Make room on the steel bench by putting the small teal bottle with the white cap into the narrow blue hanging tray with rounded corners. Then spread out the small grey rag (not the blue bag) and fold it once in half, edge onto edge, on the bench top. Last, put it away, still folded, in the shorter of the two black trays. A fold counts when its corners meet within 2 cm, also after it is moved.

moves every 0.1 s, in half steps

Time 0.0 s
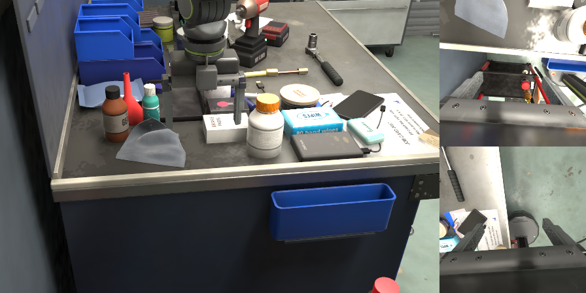C533 R640590554500600500599500516110e683560500 L500613439500600500599500516110e535508398

R503498498 L504494495
L497490511504492502500
L486486534509478506500
L474482553510464508500
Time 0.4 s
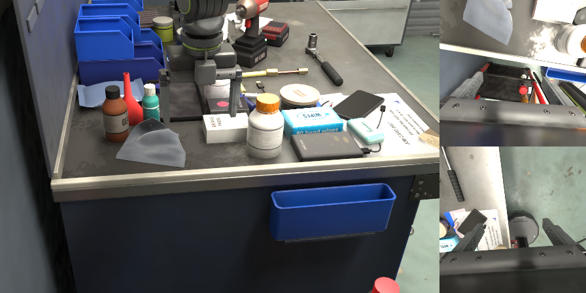C533 R640589554500600500599500516110e683560500 L497612445497600503596502527110e534510397

L468482567512456509494
L465482573515454512500
L463484574515454512480
L461488578516454511500
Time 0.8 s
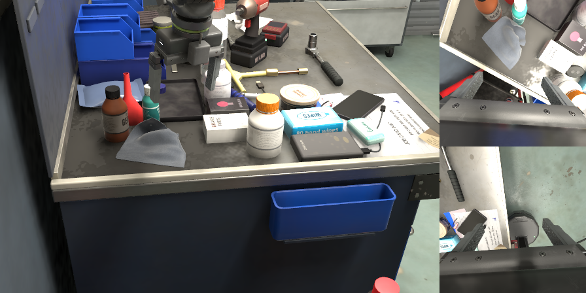C533 R640589554500600500599500516110e683560500 L488609462487599511581504559105e534525398

L460494581516454511460
L459498582515454512469
L456500586515454512469
L462502580513460510500
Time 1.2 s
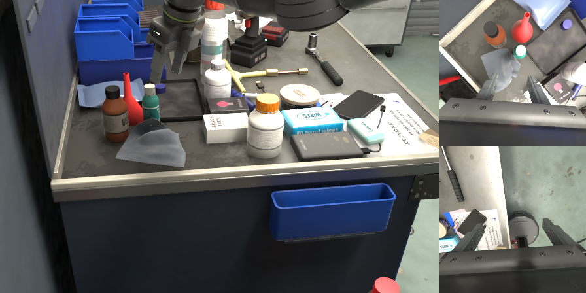C533 R640589555500600500599500516110e683560500 L478609481474596515555502584052e535544411

L471502563510468508500
R504498495 L483500537506480506500
L496498512505492504500
hold
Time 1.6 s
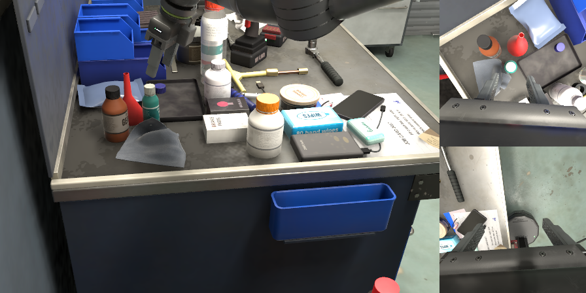C533 R640590555500600500599500516110e683560499 L474610488470594515544500590052e537551422

hold
hold
hold
hold
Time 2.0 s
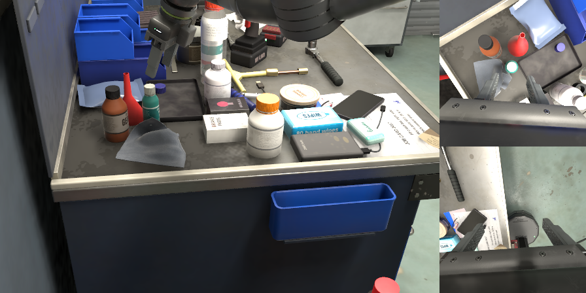C533 R640590554500600500599500516110e683560500 L474610488469594515544500590052e537551421

L505494497
hold
hold
hold
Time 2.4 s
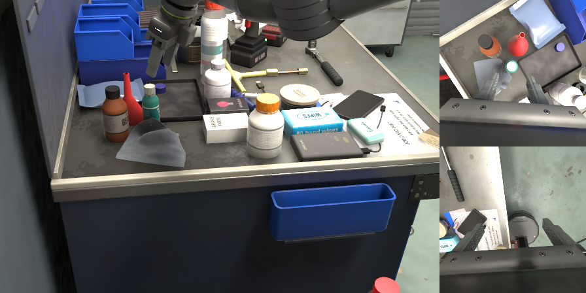C533 R640589554500600500599500516110e683560500 L474610488469594515544500590052e537551421

hold
L497514499500500500496
L492532502
L488542503498500501494
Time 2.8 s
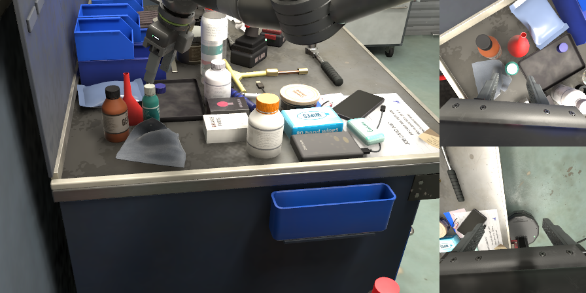C533 R640590554500600500599500516110e683560500 L473615488470594515544500590052e538554424

L484546505
L488544503
L492534502501500502494
L497516499
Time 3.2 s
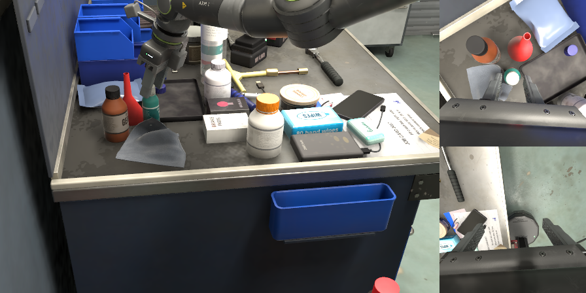C533 R640590555500600500599500516110e683560499 L469624490469594515544500590040e541558432

L502502496500500500494
hold
L505496497500498500494
hold
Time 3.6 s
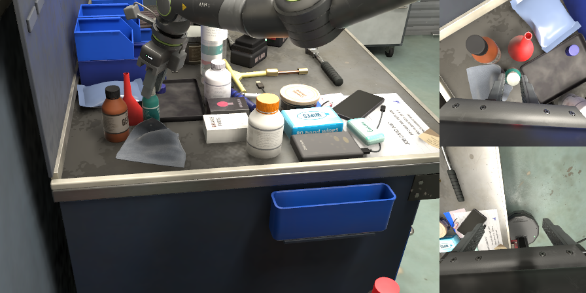C533 R640590554500600500599500516110e683560499 L469624489470594514543500590028e541558433

L503496498501500502494
hold
L502496496500500500494
hold
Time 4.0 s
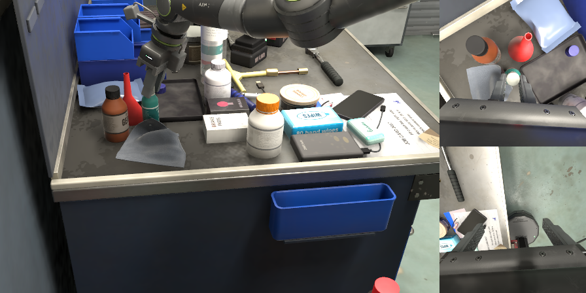C533 R640590554500600500599500516110e683560499 L469624489469594515543500590022e541558433

L506490499500500500494
L505466497
L505438492501498502500
L512428467501488502500
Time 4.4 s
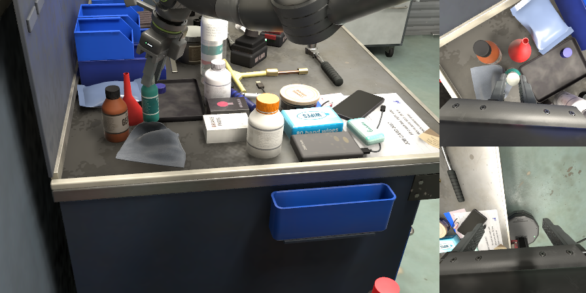C533 R640590555500600500599500516110e683560499 L469616489468594514542500591022e539556430

L521436435500478500500
L529462409502470499500
L535488396502464499500
L540502393500462500500
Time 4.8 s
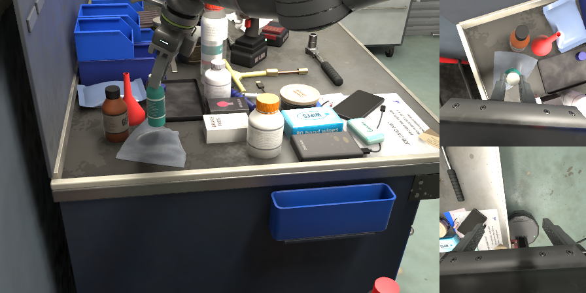C533 R640589554500600500599500516110e683560499 L476610469466594507519500598022e535544408

L544504393500464500500
L551506396500468500500
L556508400500472500500
L562512406499474498500
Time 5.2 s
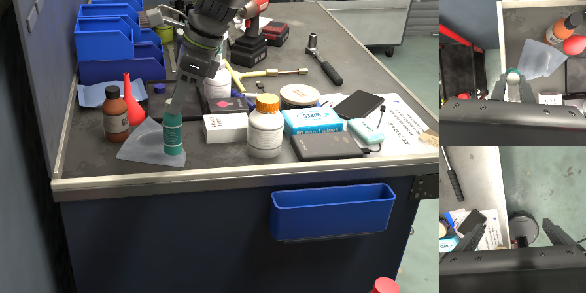C533 R640589554500600500599500516110e683560500 L487612447465594499496500600022e535522395

L569518413499476498500
L579532437500482500500
L589546462500490500500
L592552486502498499500
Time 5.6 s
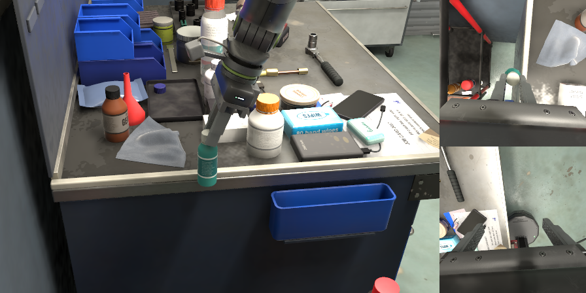C533 R640590555500600500599500516110e683560500 L504621436466594495485500599022e536515391

L594548503502508499500
L600536514500524500500
L608522518500536500500
L610512519500544500500
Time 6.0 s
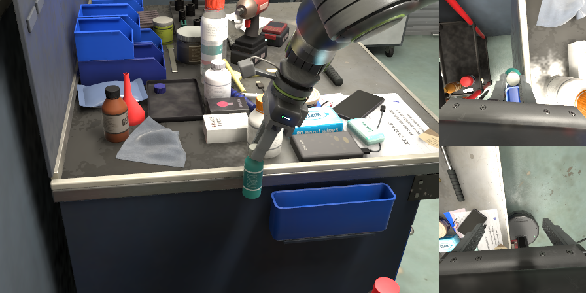C533 R640589554500600500599500516110e683560500 L527629440465594502506500600022e543535378

L607506517499548498500
L591504514499542498500
L570502511500534500500
L539500506502520499500
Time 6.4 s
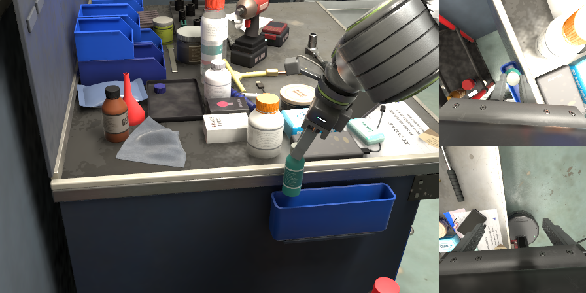C533 R641589554500600500599500516110e683560500 L545630443468594512535500594022e552549370

hold
L503498498500500500500
hold
hold
hold
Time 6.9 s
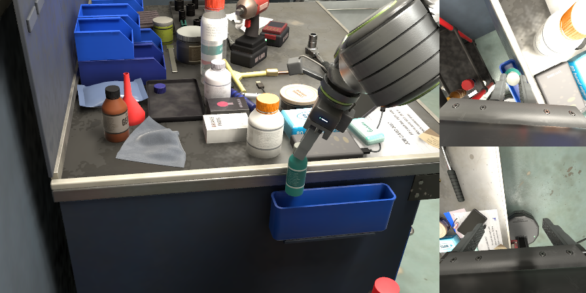C533 R640589554500600500599500516110e683560500 L545630443468594512536500593022e553549370

hold
L501500497
L502500496
hold
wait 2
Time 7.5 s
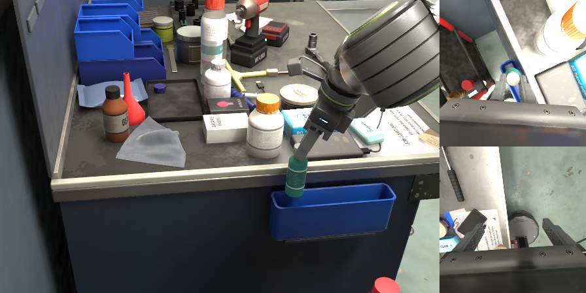C533 R640590554500600500599500516110e683560500 L545630443468594512536500593022e553549369

L503520501500506500500
L504544502500512500500
L506562501501524502500
L503572498501536502500
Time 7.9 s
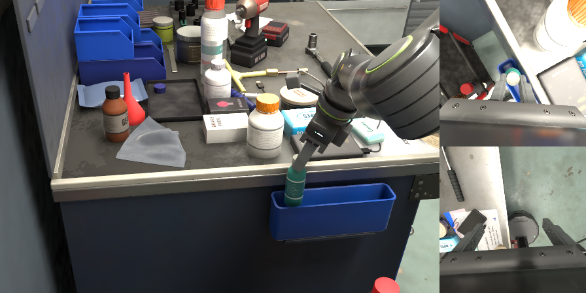C533 R640590554500600500599500516110e683560500 L545639443469594515545500589022e561560367

L503574498500538500500
L503566498500534500500
L503550498500522500500
L502532499500508500516
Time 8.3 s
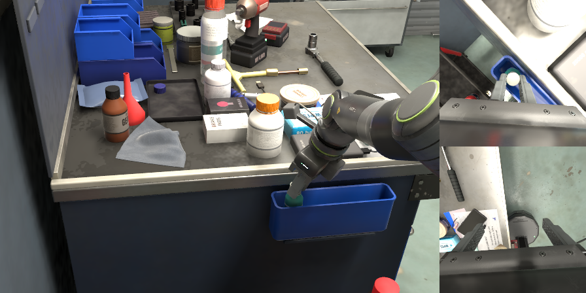C533 R640589554500600500599500516110e683560500 L545654443474594522565500576022e570570366

L502514499
hold
hold
L503492498
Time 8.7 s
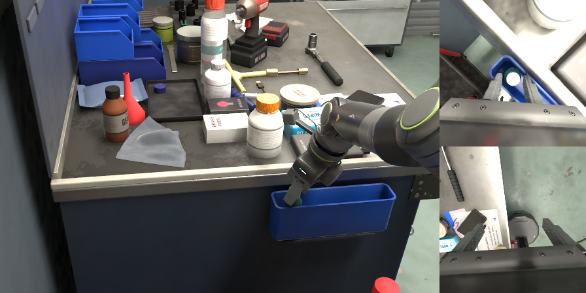C533 R640590554500600500599500516110e683560500 L545656443474594522566500576038e571571366

L501470494
L496448490500498500500
L473440486497490495500
L446442481494482490500
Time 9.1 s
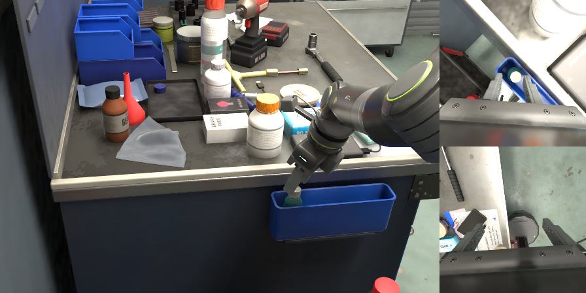C533 R641589554500600500599500516110e683560500 L543647441475595521563500578038e563560366

L426454482493476488500
L415464484492472486500
L414460490492474486500
L417454499493478488500
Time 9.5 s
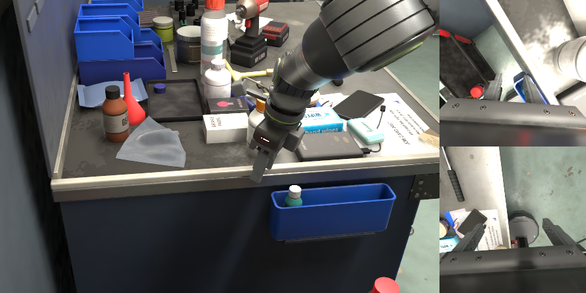C533 R640590554500600500599500516110e683560500 L524638439482598510547499588038e545539376

L426446517495486491500
L438440536498494497500
L452436551500502500500
L461434559502508503500
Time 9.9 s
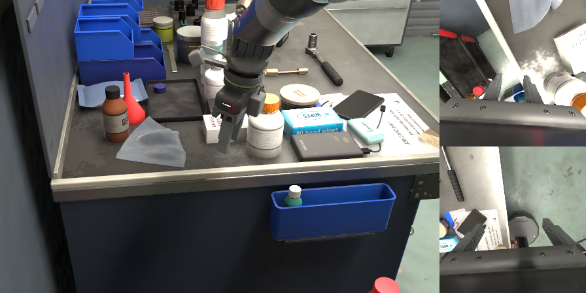C533 R640590554500600500599500516110e683560500 L509626446485599507542500591038e537526388

L465432566503512505500
L468434567503512505500
L470434566501512506500
L470432566501512506500
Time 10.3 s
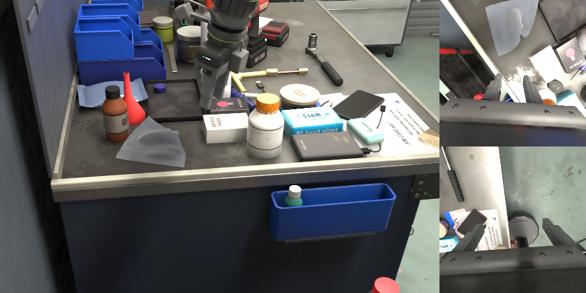C533 R640590554500600500599500516110e683560500 L501611462482598510550500587038e534520397

L468432567502512503500
L469436564502512503500
L476446552503510505500
L482458539503508505500
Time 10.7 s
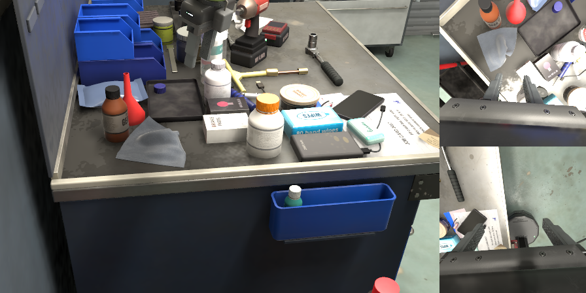C533 R640590554500600500599500516110e683560500 L494598476481597513557500582038e533524403

L493476519
hold
hold
L502496496
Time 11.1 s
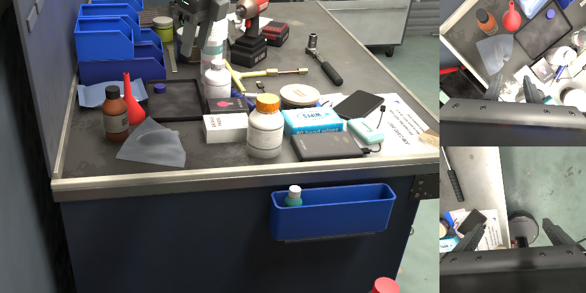C533 R640589554500600500599500516110e683560500 L493595479480597514558500581038e533526405

hold
R503502498 L502500496
R503510498e498506504 L502510496e500526504
R503522498e499520506 L504522495e500538504
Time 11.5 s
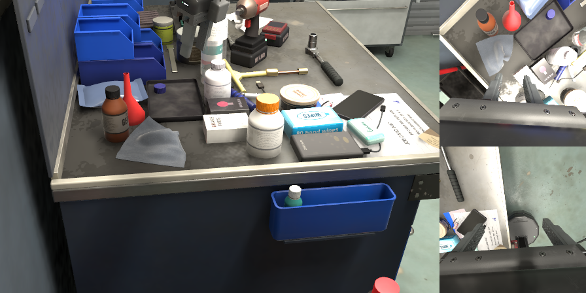C533 R640591554500600500599500516110e683561499 L493597479480597514558501581038e533528405

R503534498e499530506 L505532497e500548504
R503544498e499536503 L503540498e500560504
R503552498e500540500 L502550496e502570503
R502546496e498538501 L502546496e502564503
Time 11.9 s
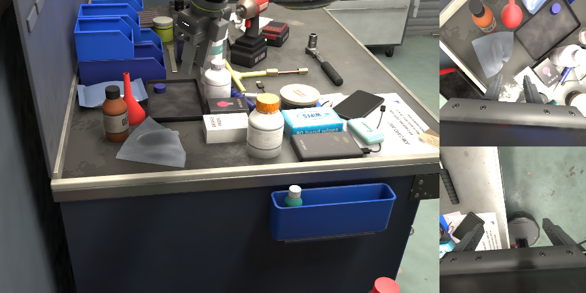C533 R640601555500600500599500516110e683570499 L493607479480597514558501581038e533538405

R502542496e499536503 L504542495e500558504
R502540496e499536503 L504538495e500556504
R505540497e499536503 L503536498e500554504
R503538498e499534503 L503534498e500554504
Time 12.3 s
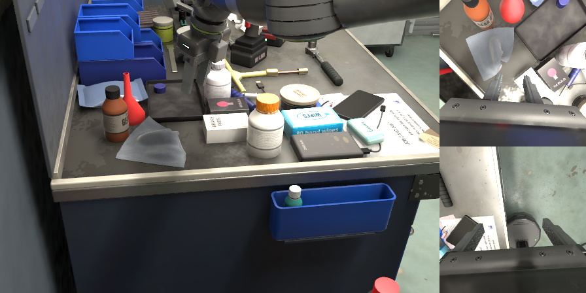C533 R640611554500600500599500516110e683580499 L493616479480597514558500581038e533547405

R503538498e498532504 L502536496e500552504
R503536498e498532504 L502536496e500552504
R502536496e498534504 L502536496e500552504
R502540496e499536503 L502538496e500554504
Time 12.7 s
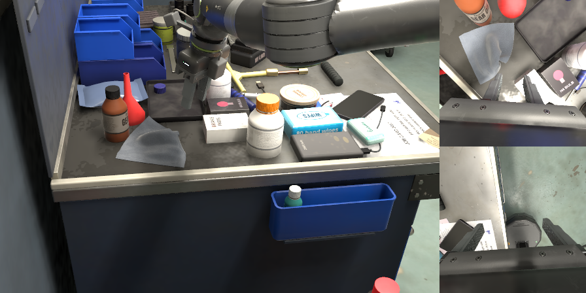C533 R640619554500600500599500516110e683589499 L493625479480597514558500581038e533556405

R503540498e499536503 L502538496e500554504
R503534498e499532506 L505532497e500548504
R503524498e497528507 L503522498e499536503
R503512498e499514506 L502510496
